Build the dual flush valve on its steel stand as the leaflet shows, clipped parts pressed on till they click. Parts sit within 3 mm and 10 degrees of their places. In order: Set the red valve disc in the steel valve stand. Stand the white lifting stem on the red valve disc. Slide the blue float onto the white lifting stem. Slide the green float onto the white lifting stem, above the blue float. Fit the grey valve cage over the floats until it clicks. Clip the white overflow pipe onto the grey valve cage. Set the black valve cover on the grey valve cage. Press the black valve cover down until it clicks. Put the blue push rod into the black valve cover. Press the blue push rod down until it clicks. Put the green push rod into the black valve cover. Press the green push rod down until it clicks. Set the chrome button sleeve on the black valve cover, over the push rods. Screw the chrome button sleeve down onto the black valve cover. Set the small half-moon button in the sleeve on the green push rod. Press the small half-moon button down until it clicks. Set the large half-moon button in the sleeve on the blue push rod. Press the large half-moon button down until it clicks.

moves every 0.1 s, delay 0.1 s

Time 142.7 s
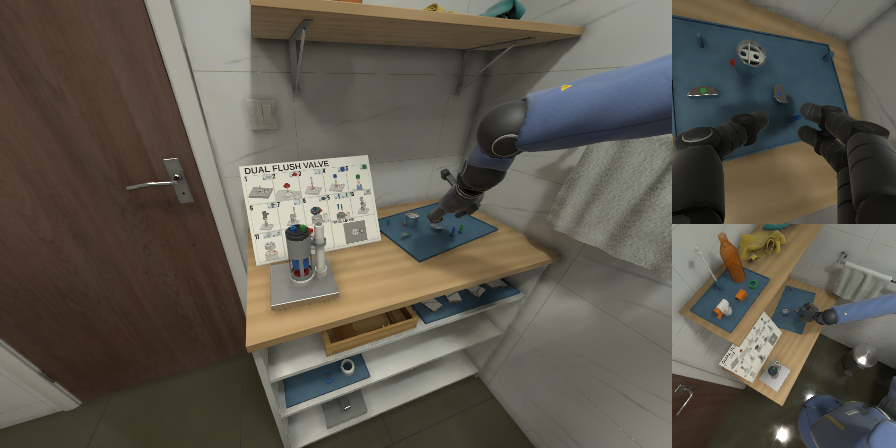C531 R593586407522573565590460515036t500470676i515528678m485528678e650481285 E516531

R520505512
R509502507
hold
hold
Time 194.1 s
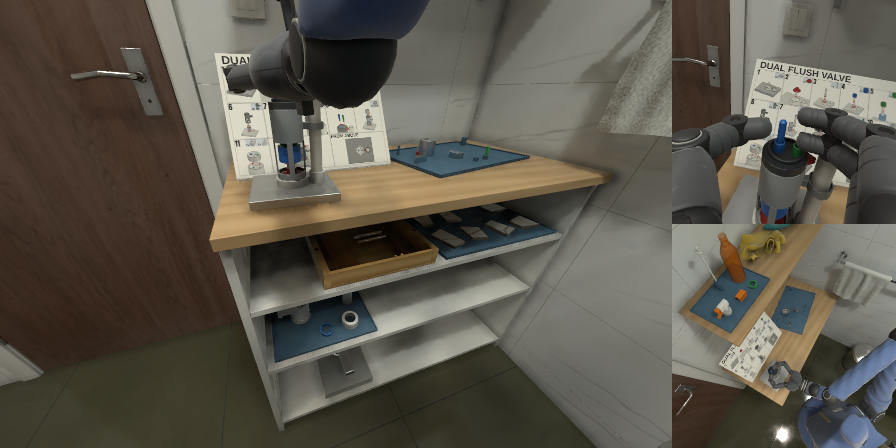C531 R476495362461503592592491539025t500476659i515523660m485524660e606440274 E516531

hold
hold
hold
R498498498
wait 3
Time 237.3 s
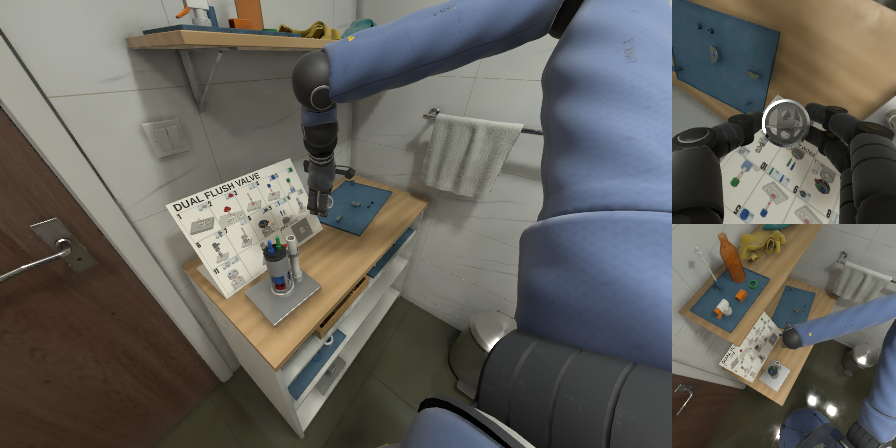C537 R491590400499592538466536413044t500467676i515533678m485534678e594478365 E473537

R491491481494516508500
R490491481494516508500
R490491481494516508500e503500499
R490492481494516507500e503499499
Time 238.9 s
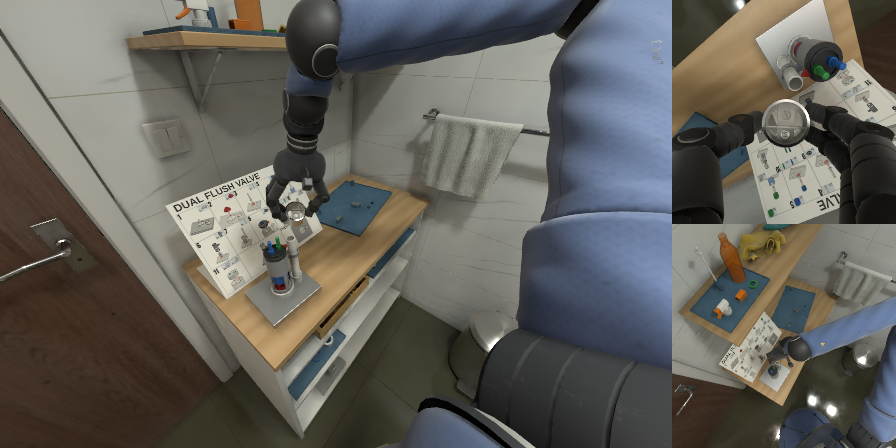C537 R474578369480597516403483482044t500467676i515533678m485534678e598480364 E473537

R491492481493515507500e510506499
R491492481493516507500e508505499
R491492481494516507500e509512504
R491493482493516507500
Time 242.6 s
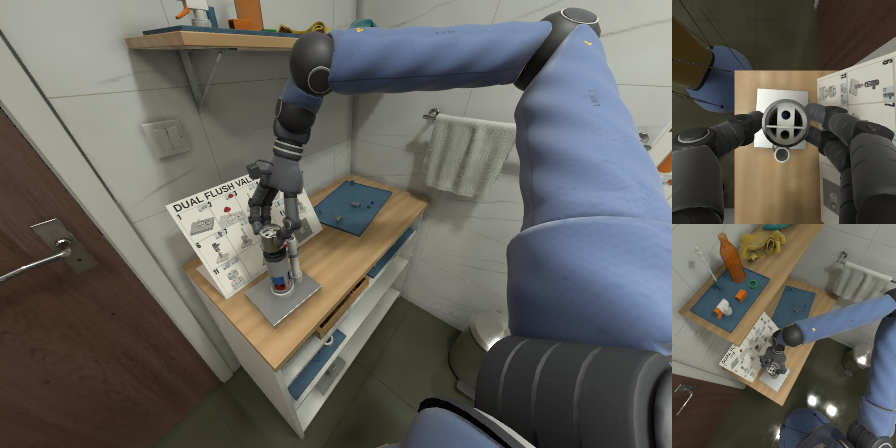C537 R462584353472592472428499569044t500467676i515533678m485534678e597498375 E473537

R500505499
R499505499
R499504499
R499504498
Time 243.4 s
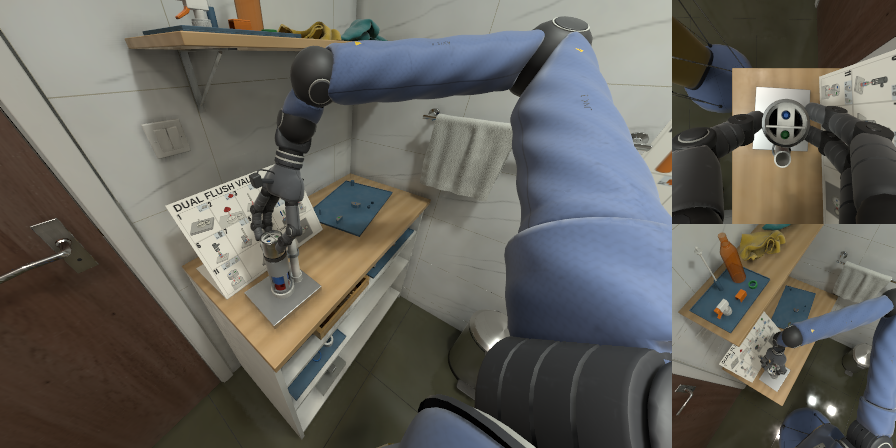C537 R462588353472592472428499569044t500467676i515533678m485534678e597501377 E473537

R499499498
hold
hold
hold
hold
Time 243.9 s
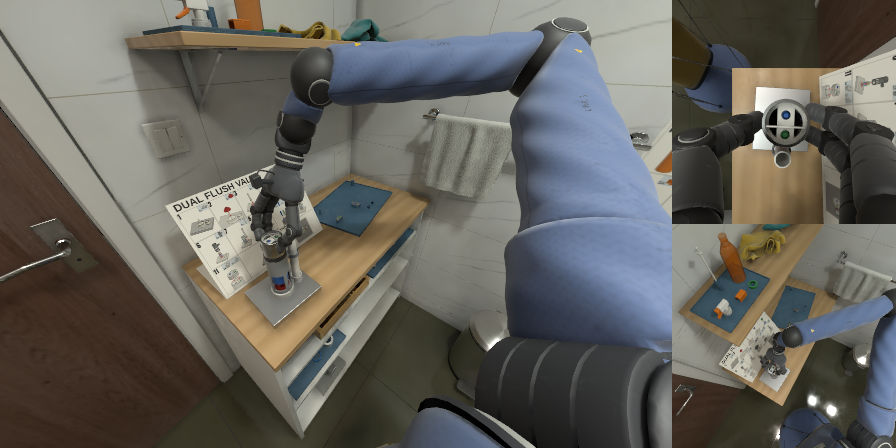C537 R462588354472592473428499569044t500467676i515533678m485534678e597501377 E473537

R500498499
R500497499
R500497499
R500499499
R500501499
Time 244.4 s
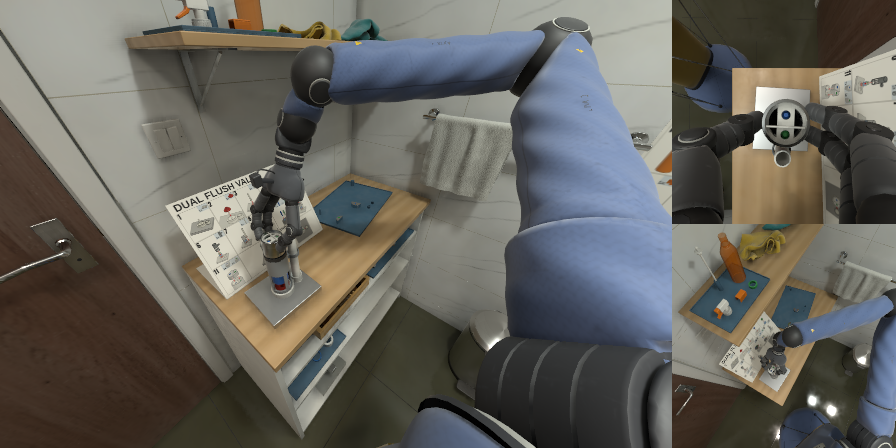C537 R462588354472592473428499569044t500467676i515533678m485534678e597501377 E473537

hold
R500501498
R500502498
R500499499
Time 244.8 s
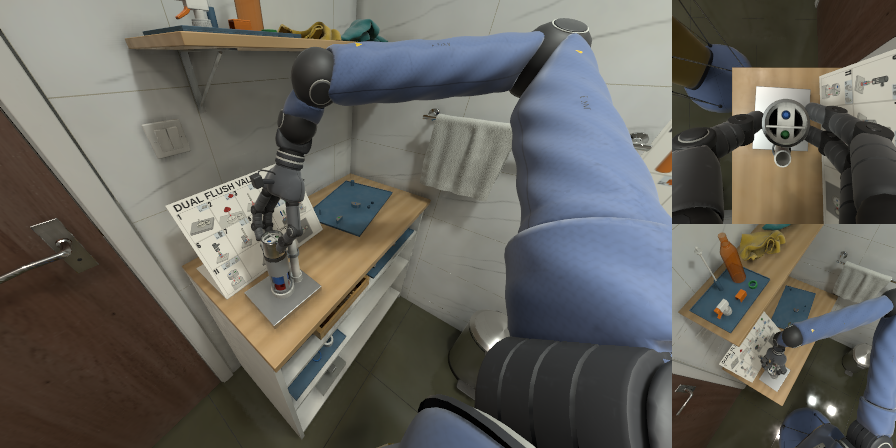C537 R462588354472592473428499569044t500467676i515533678m485534678e597501377 E473537

hold
hold
hold
hold
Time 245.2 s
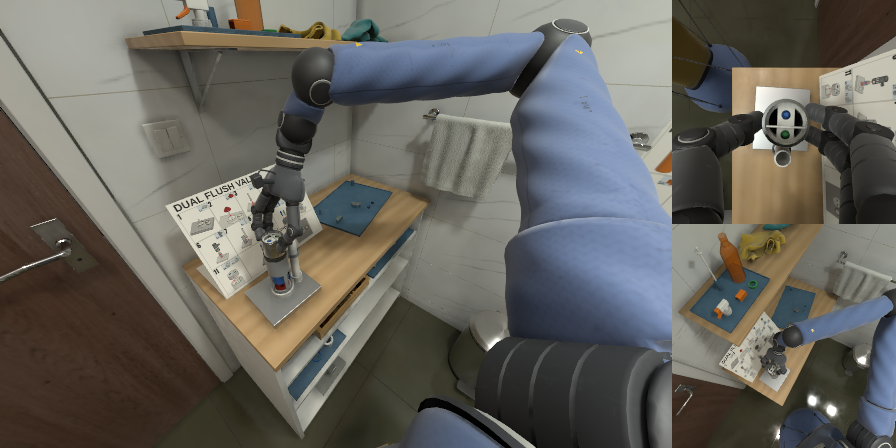C537 R462588354472592473428499569044t500467676i515533678m485534678e597501377 E473537

hold
R499498498
R499497498
hold
R500499499
R500501499
R500502498
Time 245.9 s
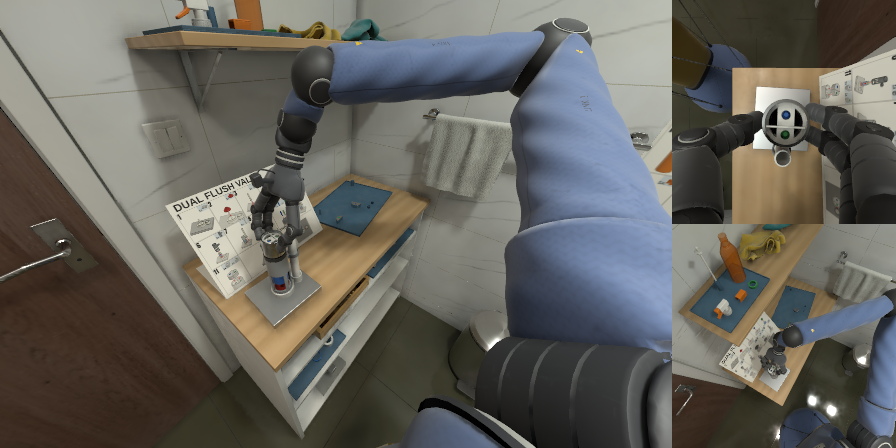C537 R462588354472592472428499569044t500467676i515533678m485534678e597501377 E473537

R499502498
R500499499
hold
hold
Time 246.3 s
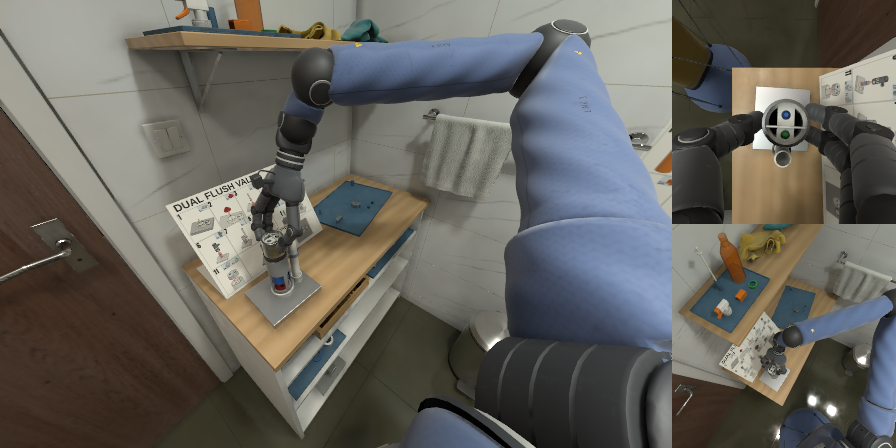C537 R462588354472592473428499569044t500467676i515533678m485534678e597502377 E473537

hold
hold
R499498499
R500497499
hold
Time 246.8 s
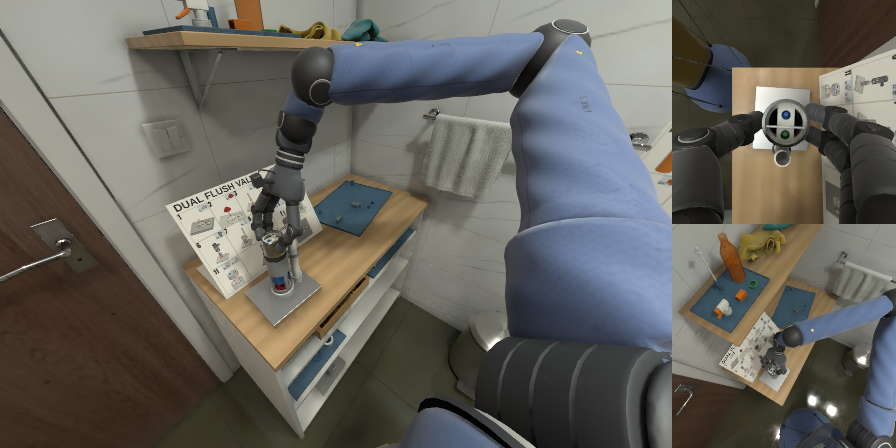C537 R462588354472592472428499569044t500467676i515533678m485534678e597501377 E473537

hold
R499500498
R499501499
R500502499
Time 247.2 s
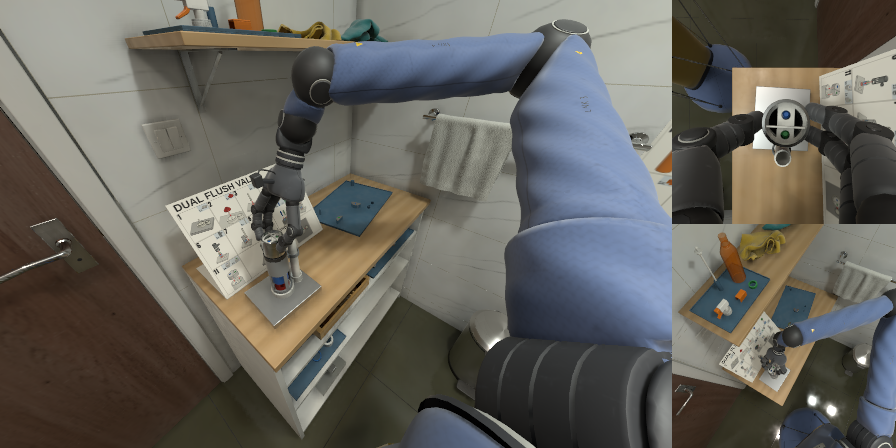C537 R462588354472592472428499569044t500467676i515533678m485534678e597502377 E473537

R500502499
R499499499
hold
hold
R500499499
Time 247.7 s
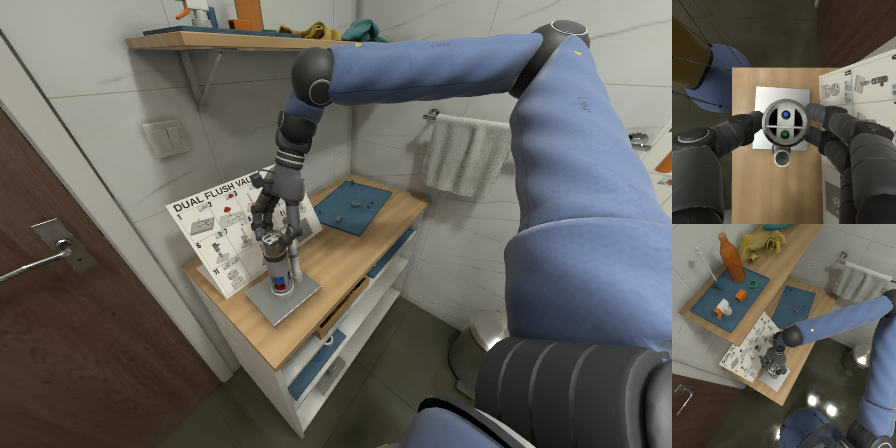C537 R462588354472592472428499569044t500467676i515533678m485534678e597502377 E473537

hold
hold
R500497498
hold
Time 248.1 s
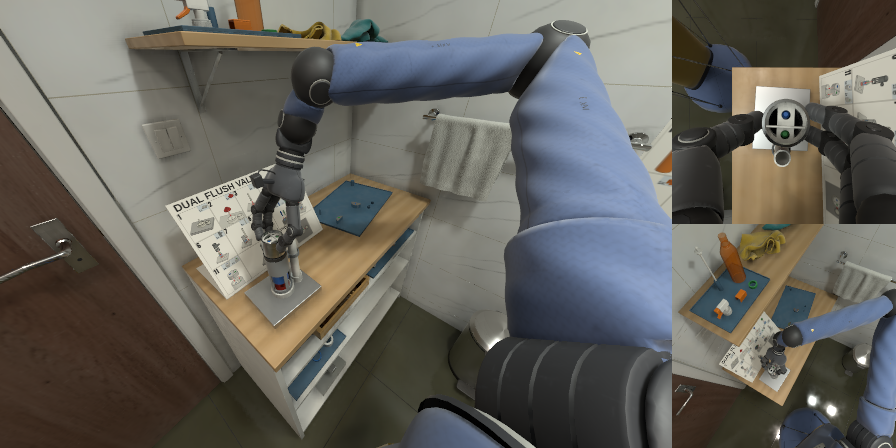C537 R462588354472592472428499569044t500467676i515533678m485534678e597502377 E473537

R499498498501500500500
R499500498
R499501498
R500501498
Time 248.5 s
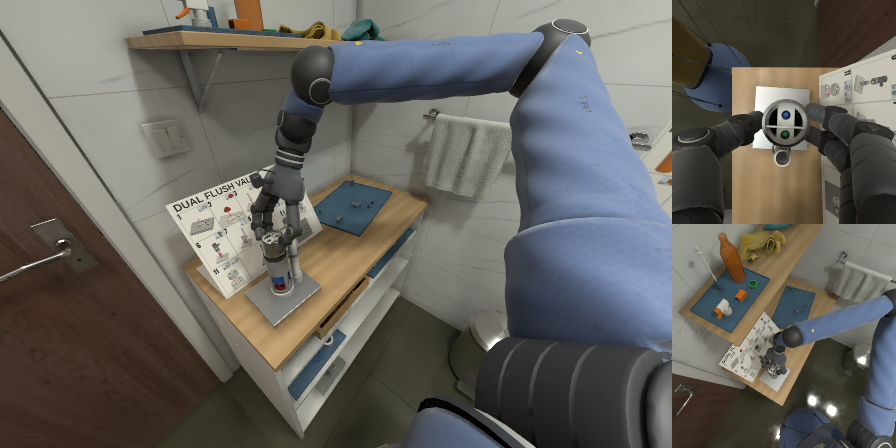C537 R462588354472592473428498569044t500467676i515533678m485534678e597502377 E473537

R500501499
R499502499
R500499498
hold
hold
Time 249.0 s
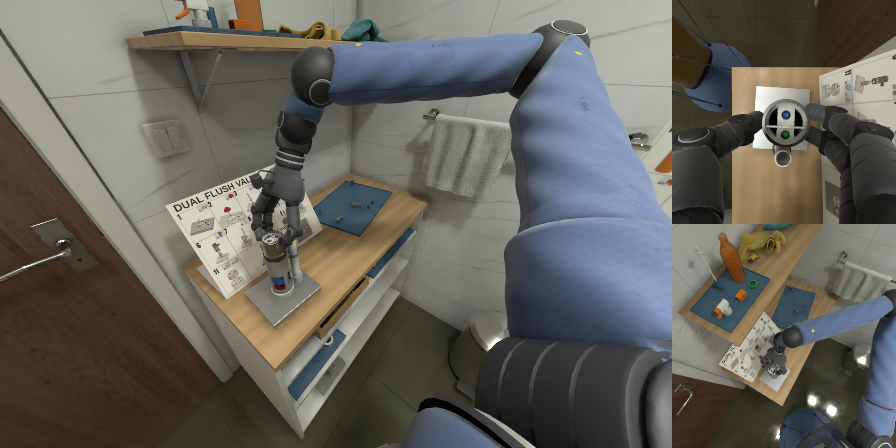C537 R462588354472592473428498569044t500467676i515533678m485534678e597502377 E473537

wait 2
R499498499
R499497499
R499497499499501500500
R499499499
hold
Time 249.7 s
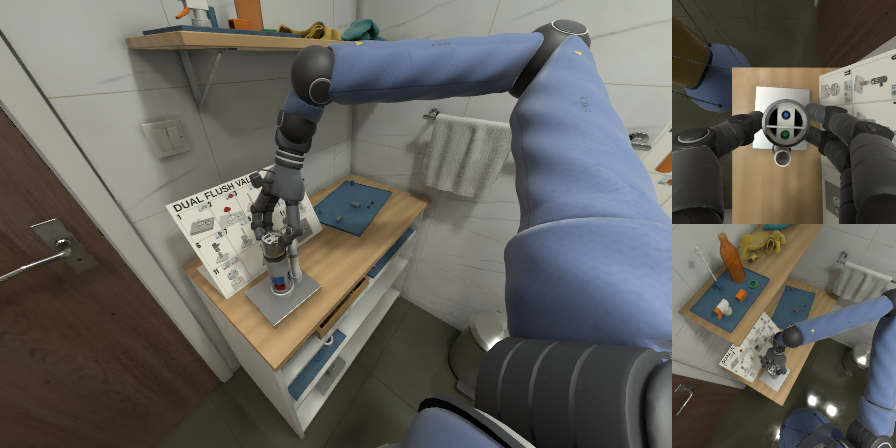C537 R462588354472592473428499570044t500467676i515533678m485534678e597502377 E473537

R500501499
R500501499
R500502499
R500499499
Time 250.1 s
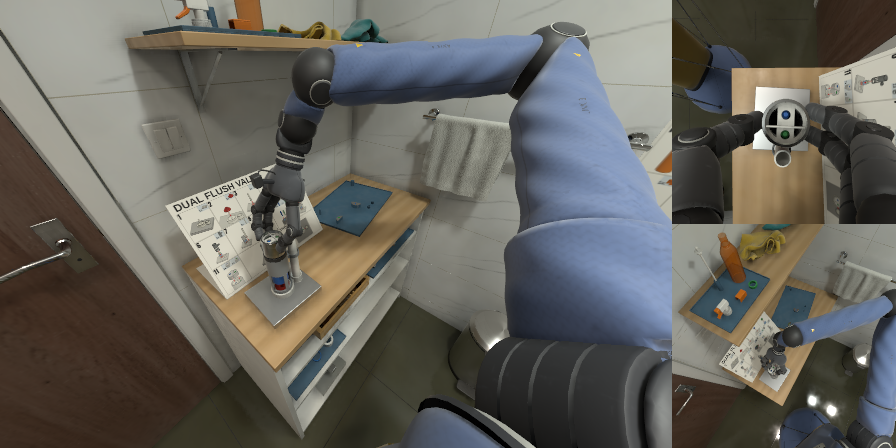C537 R462588354472592473428499570044t500467676i515533678m485534678e597502377 E473537

hold
hold
hold
hold
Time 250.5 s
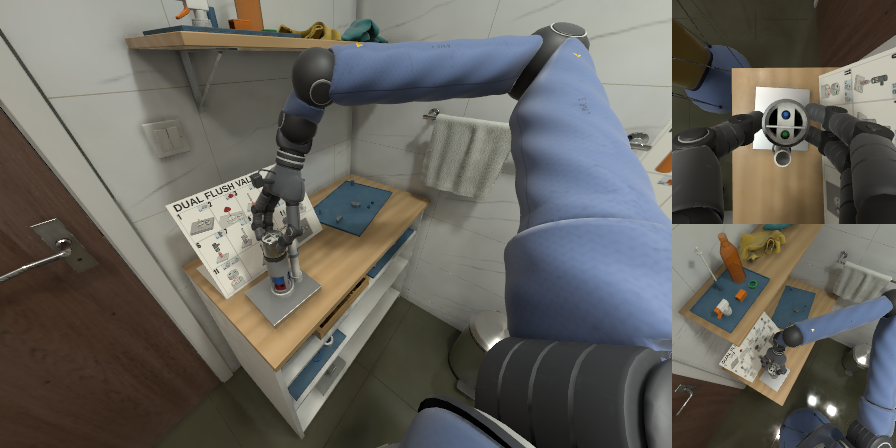C537 R462588354472592472428499570044t500467676i515533678m485534678e597502377 E473537

R499499498
R500497498
R500497498
R500498498501499500500
R500500498
R500501498
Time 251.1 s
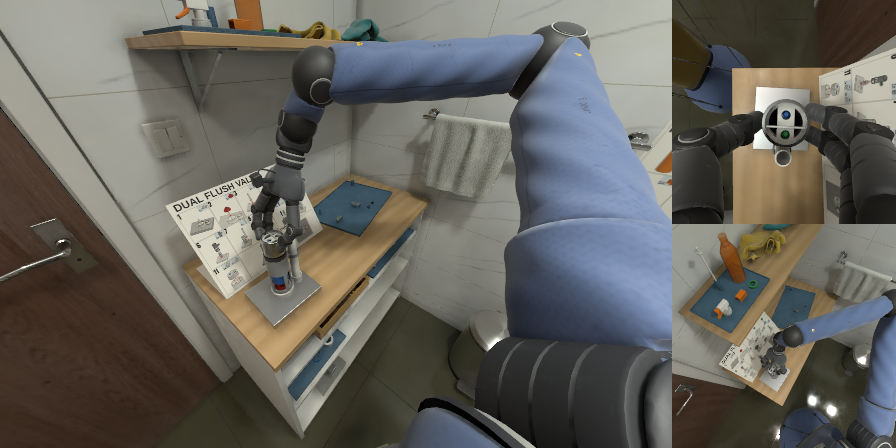C537 R462588354472592473428498569044t500467676i515533678m485534678e597502377 E473537

R500502499
R500502499
R500499498
hold
hold
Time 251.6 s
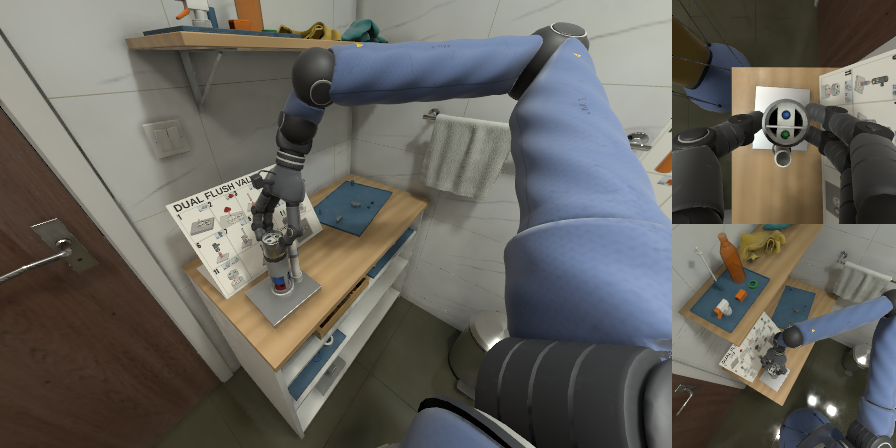C537 R462588354472592473428498569044t500467676i515533678m485534678e597502377 E473537

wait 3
R499501499
R499503499
R500504499
R500505499
hold
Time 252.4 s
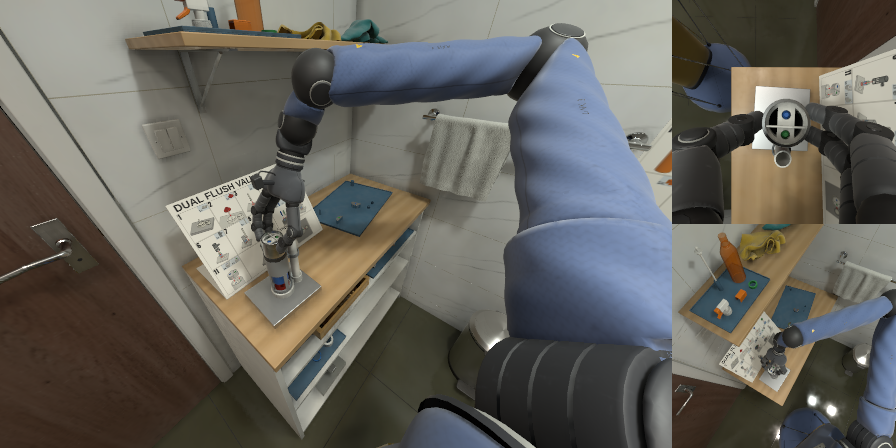C537 R462589354472592473428498569044t500467676i515533678m485534678e597503378 E473537

R500504499
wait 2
R500502499t500521494i500483496m500483496
R500499499t500506499i500495499m500495499
Rt500499500i500501500m500501500
Rt500498500i500502500m500502500
R500499498t500497500i500503500m500503500
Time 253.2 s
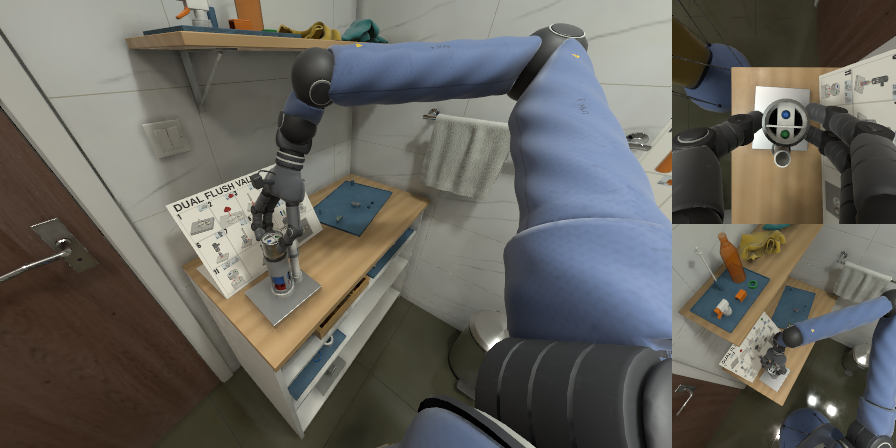C537 R462588354472592473428498569047t500465676i515535678m485535678e597503377 E473537

Rt500496500i500504500m500504500
Rt500493500i500507500m500507500
Rm500505500
Ri500504500
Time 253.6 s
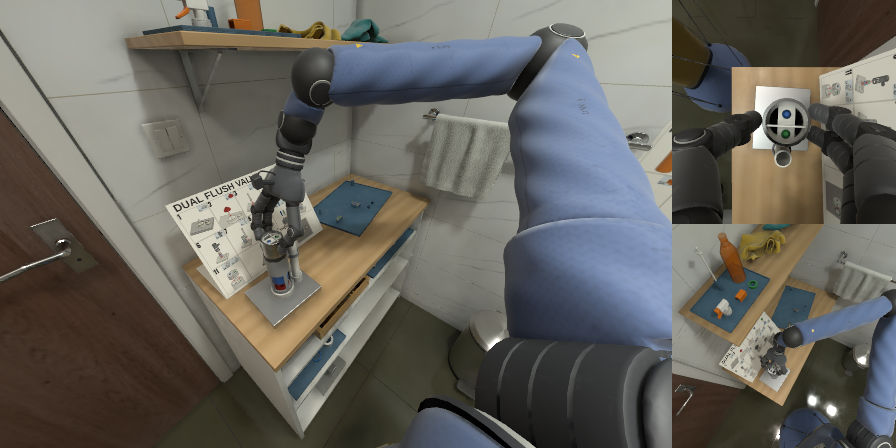C537 R462588354472592473428498569058t500460676i515540678m485540678e597503377 E473537

Ri500501500
hold
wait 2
R501488500
R504478503
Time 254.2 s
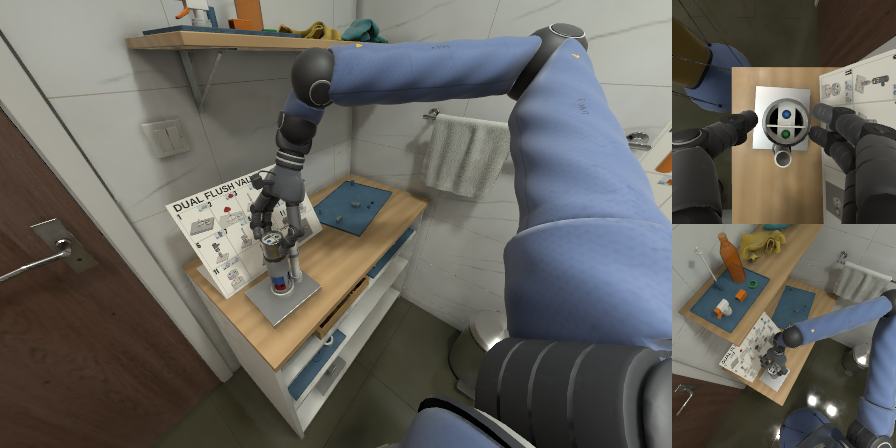C537 R462587354472592473428498569062t500457676i515542678m485542678e597502377 E473537

R509475508502500501500
R515481514505499501500e519493489
R523495522508498501500e524498488
R528507529510497502500e529508489
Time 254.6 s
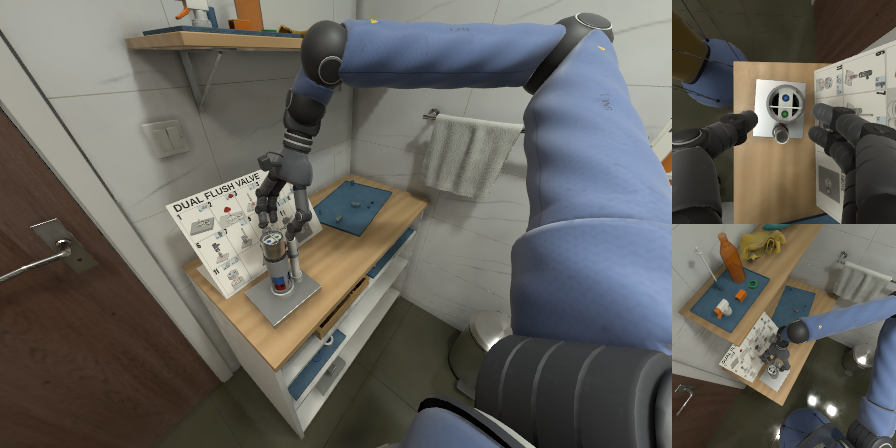C537 R469580361471593479427492568062t500457676i515542678m485542678e605500373 E473537

R531514533512497502500e532513489
R532515534513497501500e531513489
R530516534512496500500e527514491
R527517536511495499500e523514493
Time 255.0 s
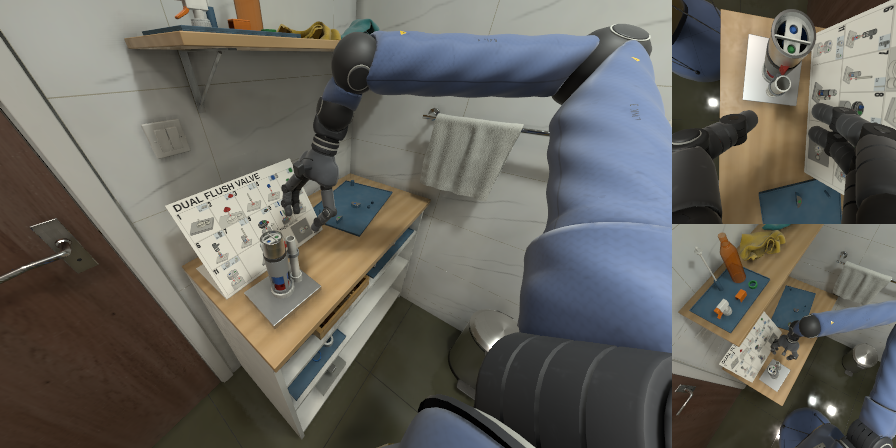C537 R482587376469595492423480561062t500457676i515542678m485542678e617505368 E473537

R521520539508494499500
R516522541504492498500
R513523543502491498500
R511523544501491498500e494509507
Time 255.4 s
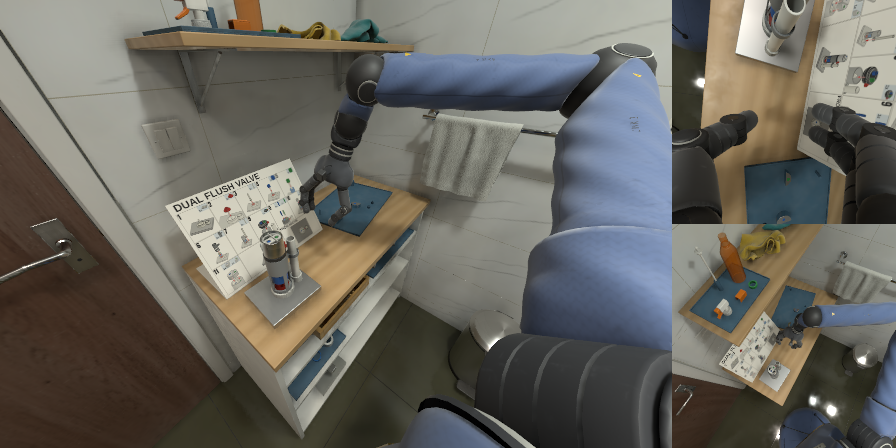C537 R491596394471596495417477550062t500457676i515542678m485542678e621511368 E473537

R510523543500491498500e491506508
R510522543500490498500
R511523544500490499500
R511523544500490500500
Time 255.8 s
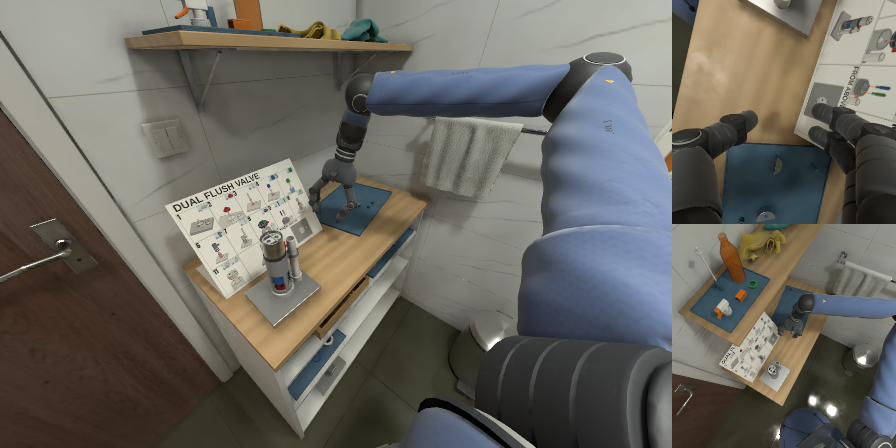C537 R496607413474596489410479538062t500457676i515542678m485542678e616514372 E473537

R512520545498489500500e479504513
R512516545496488500500e471499515
R512513544495488500500e466499516
R512512541495488501500e462501517
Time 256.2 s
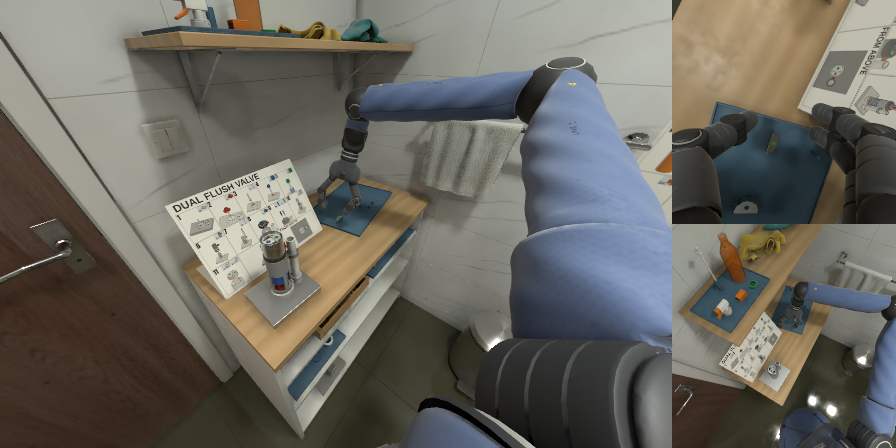C537 R502615433476595478404480522062t500457676i515542678m485542678e604514378 E473537

R510509533495490501500e464501515
R507506524497493501500e469501512
R504502512499497500500
R501500503
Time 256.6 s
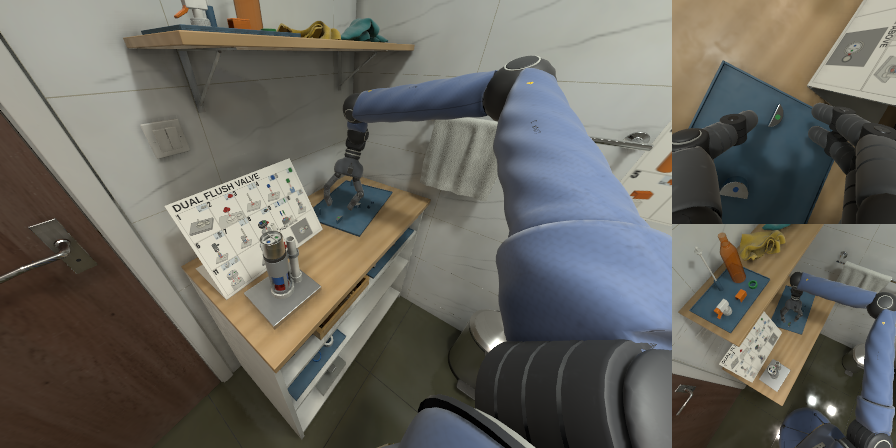C537 R506618444476592470403480513062t500457676i515542678m485542678e593514382 E473537

hold
hold
hold
hold
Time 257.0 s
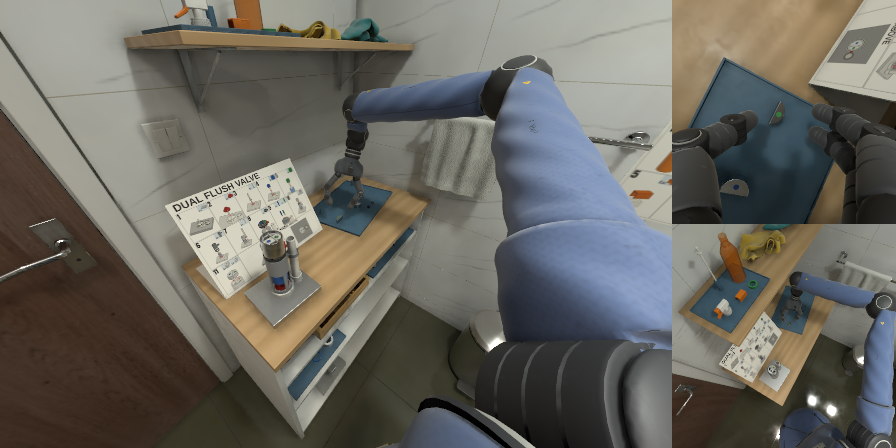C537 R505618444477593470403480513062t500457676i515542678m485542678e593514383 E473537

R500501498t500508500i500491500m500492500
R500504497t500512500i500488500m500488500
R499505497t500512500i500488500m500488500
R499504497t500511500i500488500m500488500
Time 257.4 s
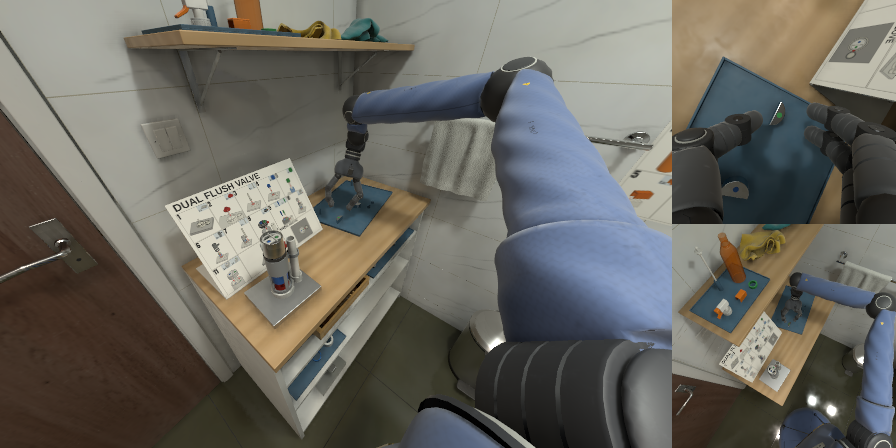C537 R505620444477593470403480513042t500467676i515532678m485532678e593515383 E473537

R499504497t500504500i500497500m500497500
R499504498t500507498i500494498m500494498
R499504498t500502500i500496500m500497500
R499504497t500504500i500495500m500496500
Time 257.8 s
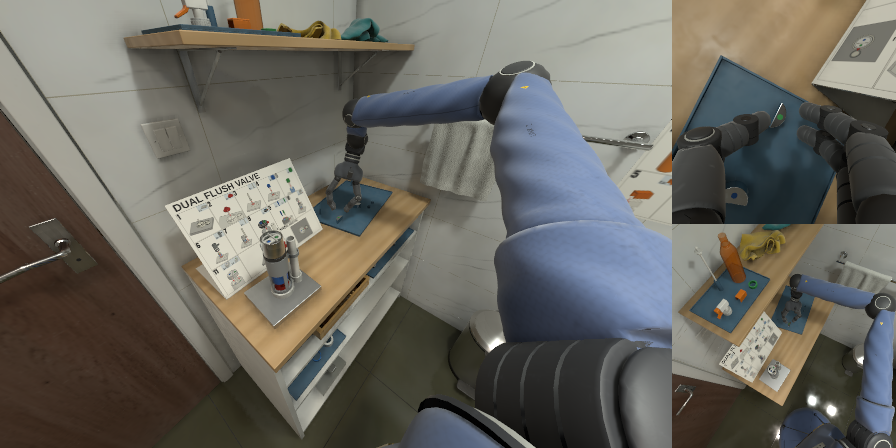C537 R505623443477593470403480513028t500475675i515525677m485526677e594516383 E473537

R499505497t500502501m500497501
R499504497t500501500i500499500m500499500
R499504498t500512496i500490497m500490497
R499505498t500501500i500499500m500498500
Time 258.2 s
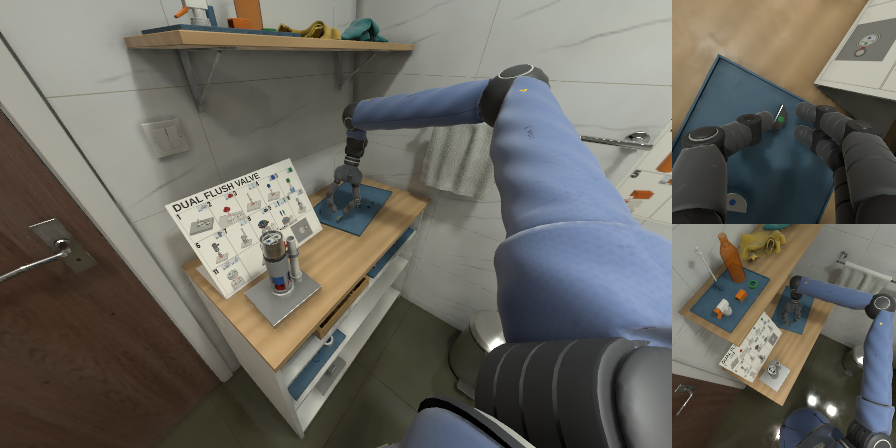C537 R505625443477593470403480513021t500478675i515521678m485522677e594518384 E473537

R499505498t500507498i500494498m500494498
R499505497t500495503i500504502m500503502
R499505497i500503501m500502501
R499506498
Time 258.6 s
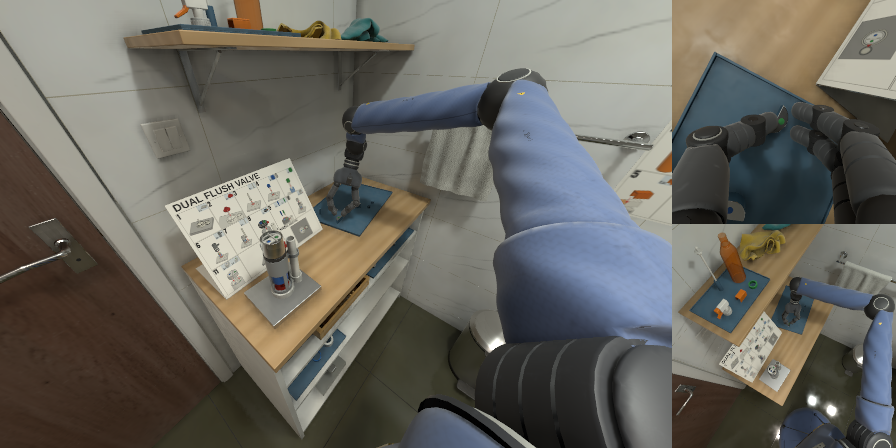C537 R504628442477593470403480513018t500479676i515520678m485520678e594519384 E473537

R499506498500501500500
R499507497t500499500
R499508497
R498507497e495504503
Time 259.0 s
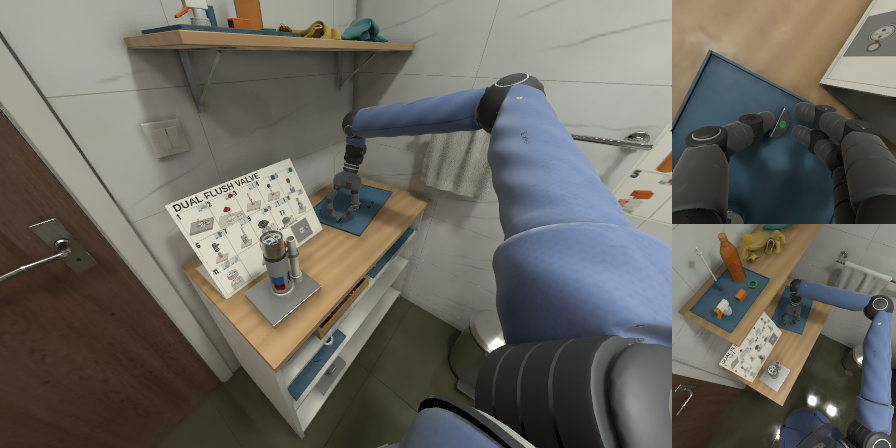C537 R504632441477593470403480514021t500477677i515521678m485521678e594522384 E473537

R499504498
hold
hold
hold
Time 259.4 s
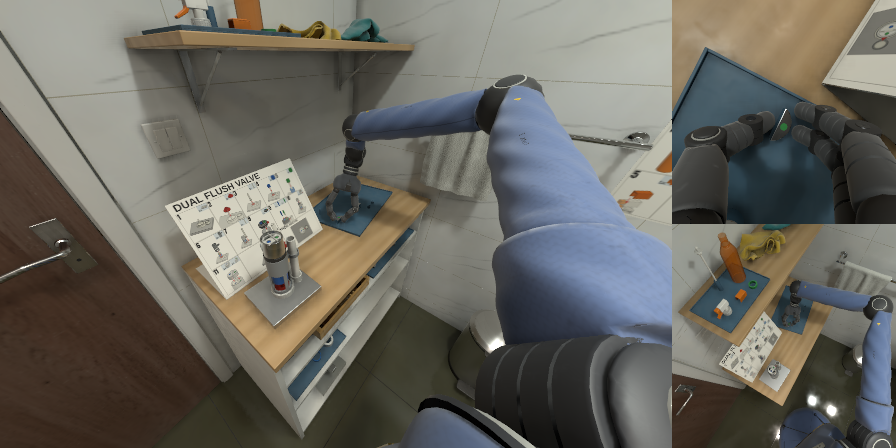C537 R504633441477593470403480514021t500478676i515521678m485521678e594522385 E473537

R499497499
hold
hold
R500498498
hold
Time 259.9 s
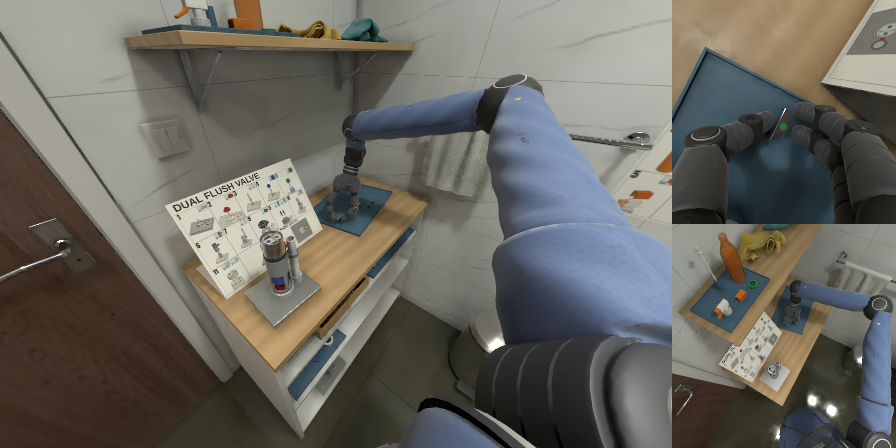C537 R504633441477593470403480514021t500477677i515521678m485521678e594521384 E473537

hold
Rt500509500m500490500
hold
hold
Rt500505499m500492499
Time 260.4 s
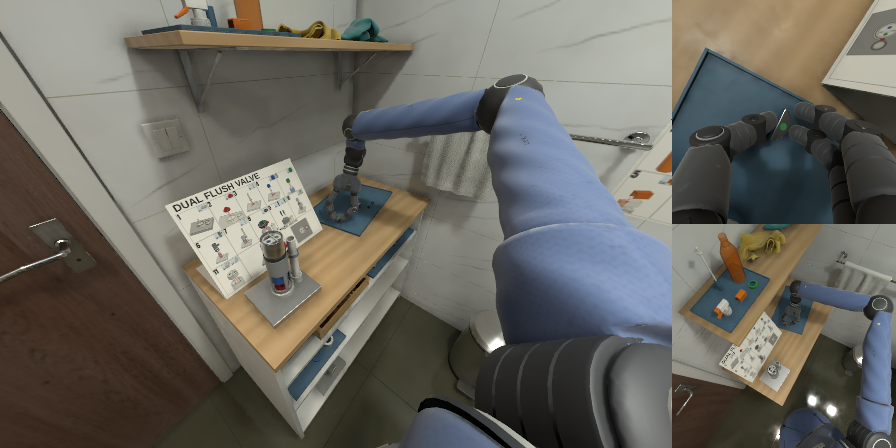C537 R504633441477593470403480514013t500483677i515521678m485515679e594521384 E473537

Rt500507498m500488498
Rt500509497m500486497
Rt500511496m500484495
Rt500513495m500481493
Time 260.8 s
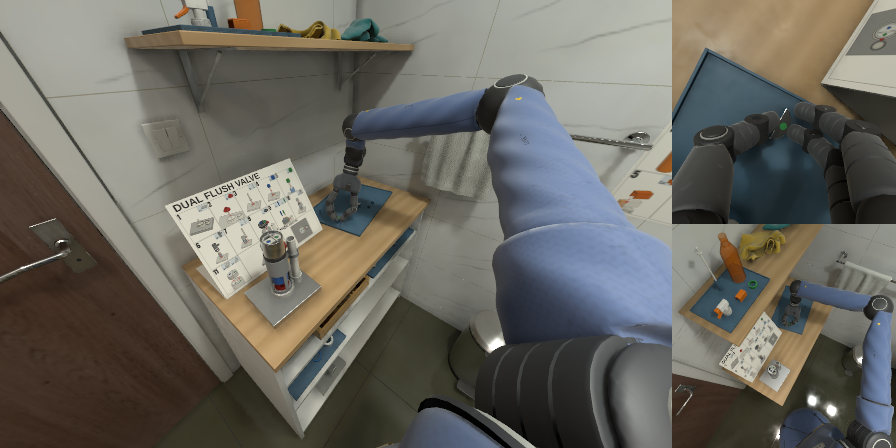C537 R504633441477593471403480514011t500484677i515521678m485514680e594521384 E473537

Rt500515494m500480491
hold
hold
R500486498500499500500
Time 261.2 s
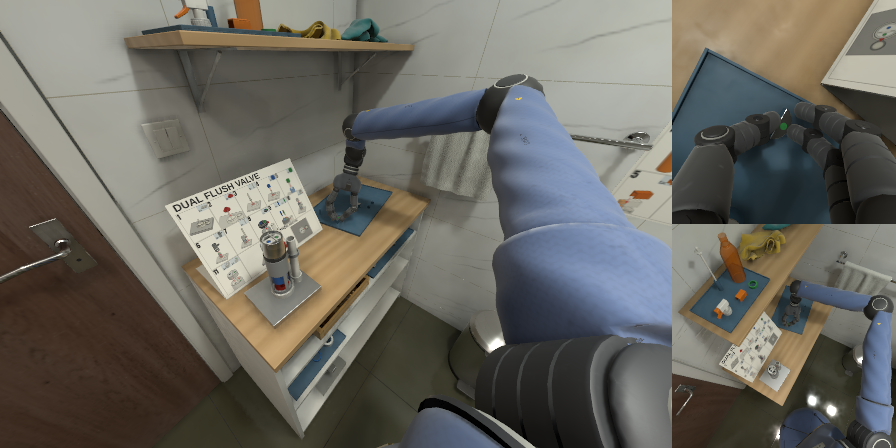C537 R504633441477593471403480514010t500485677i515521678m485514680e594521384 E473537

R499475496501496499500
R496475488503486499500t500502499m500495497
R493483479505475499500t500503498m500492495e479477500
R492489475506469499500t500504498m500490495e477474499
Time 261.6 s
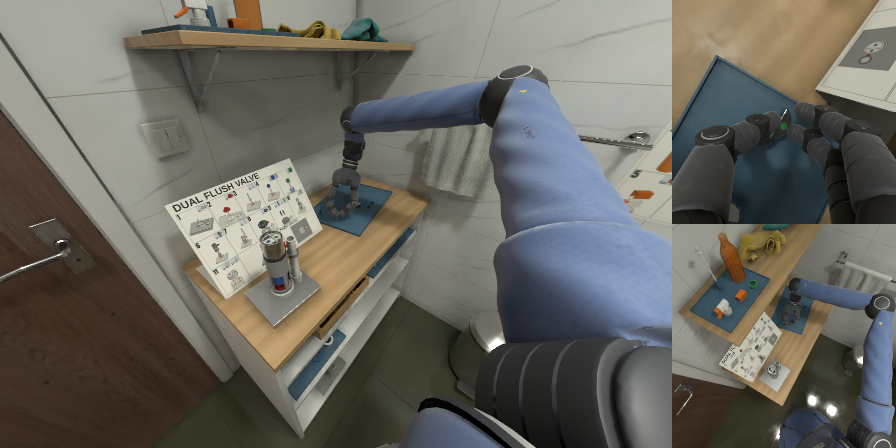C537 R503625438481594470402480499011t500484677i515521678m485515680e591514383 E473537

R492491473507467498500t500507497m500487493
R493492472507466498500t500509497m500484493
R493491473506466498500t500511496m500481492
R493492473506467498500e481476495
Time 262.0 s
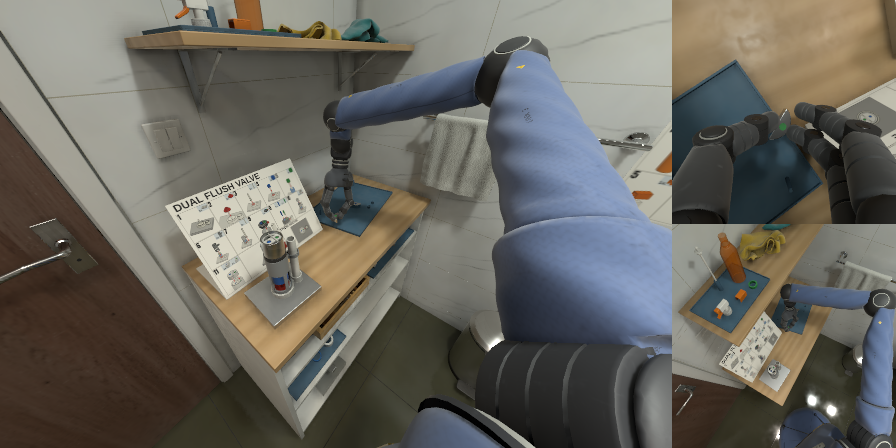C537 R501622427497597475415485450011t500483677i515521678m485514678e584503381 E473537

R493492473507467498500
R493492473507467497500
R493492473507467497500
R493492473507467497500e487478491
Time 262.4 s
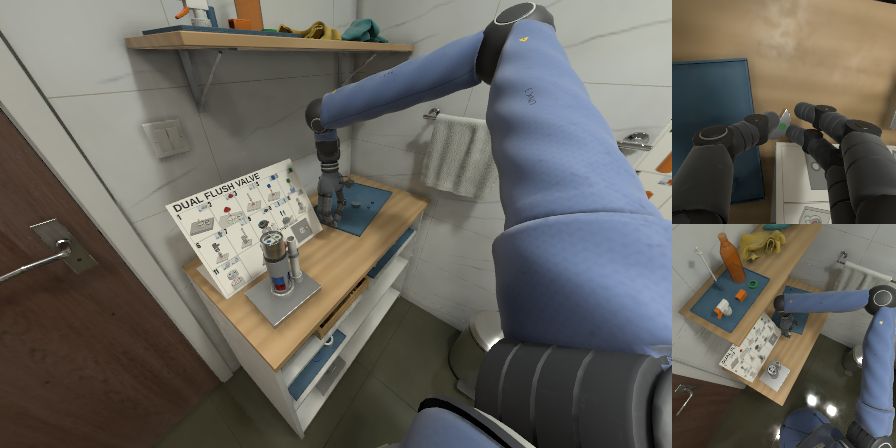C537 R498619417511599487449494414011t500483677i515521678m485513678e579492378 E473537

R494492473506467497500e488478490
R493490474506467497500e488479490
R492488474506467497500e489479490
R489485475504467496500
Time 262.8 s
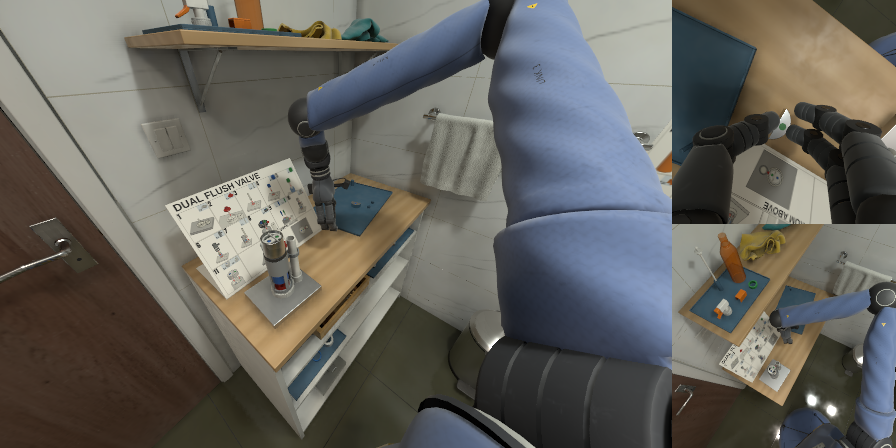C537 R496616406518598504496505400011t500483677i515521678m485513678e574481373 E473537

R487481476503467494500
R486478477502467493500
R485476477501467493500e482475485
R485476478501467493500e484475483
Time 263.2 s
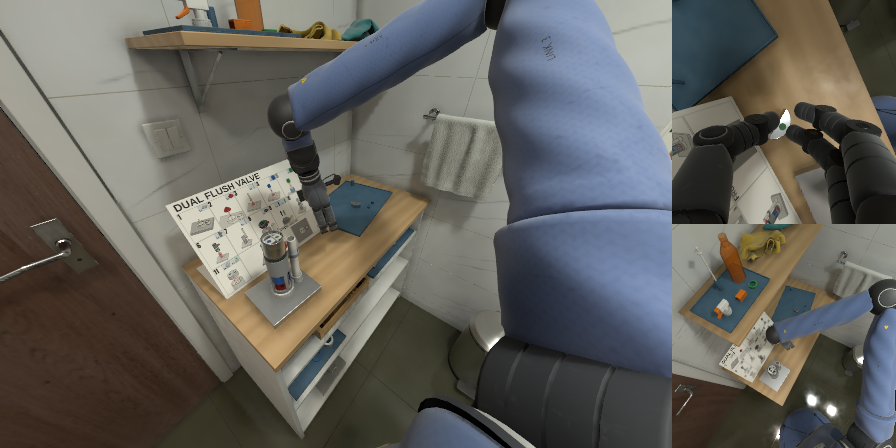C537 R490608397521596518546507411011t500483677i515521678m485513678e566471367 E473537

R485476477501467493500e487476483
R485476477501467494500e491478483
R484475478501467494500e495479482
R485475478502467494500
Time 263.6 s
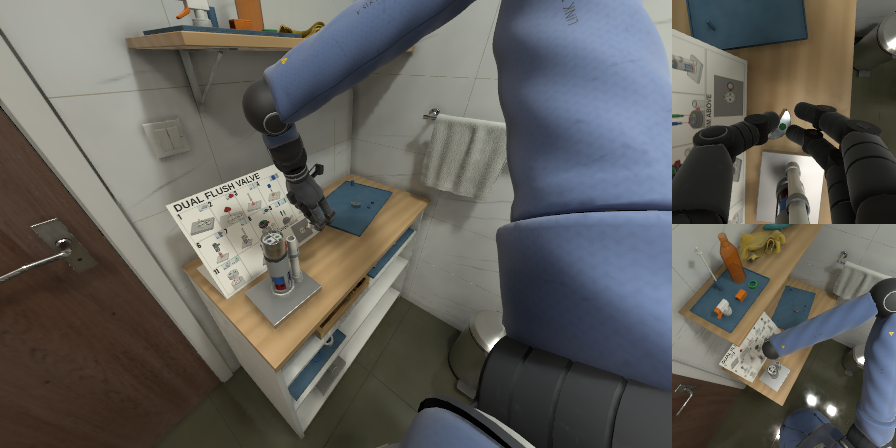C537 R484598388518594530583502445011t500483677i515521678m485513678e561460359 E473537

R485475477502466494500
R485474477502466495500e508483482
R485474477502467495500
R485474477501467495500
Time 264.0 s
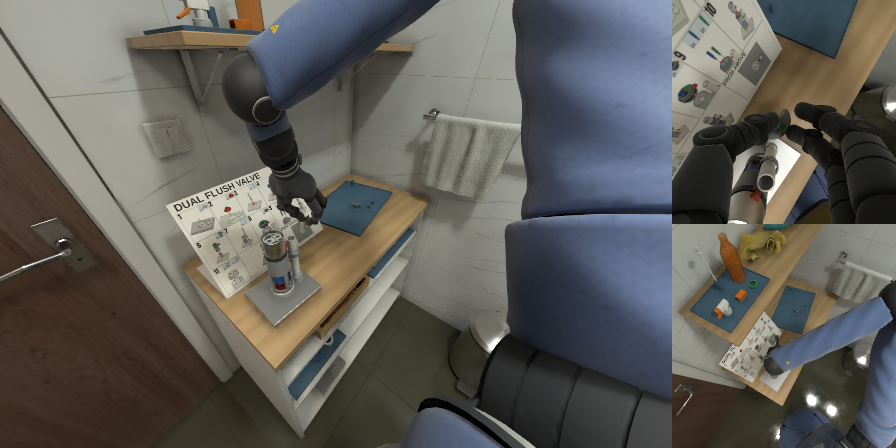C537 R477587379508591540600494492011t500483677i515521678m485513678e563452350 E473537

R485475477501467495500e522500496
R486476478502466495500e526508504
R487478479502466495500
R488485480501467495500
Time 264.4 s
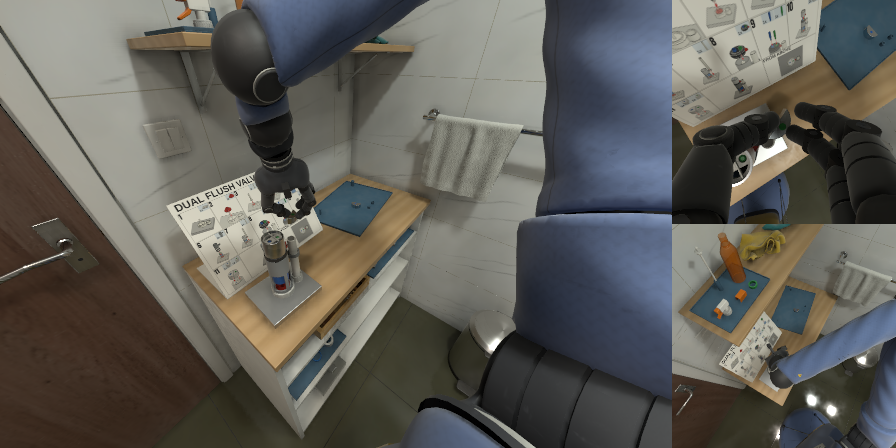C537 R470577370495590543590486541011t500483677i515521678m485513678e572452349 E473537

R489491479500467495500
R491497480499466495500e527513505
R493500481498466495500e528515507
R494501483498470497500e527517509
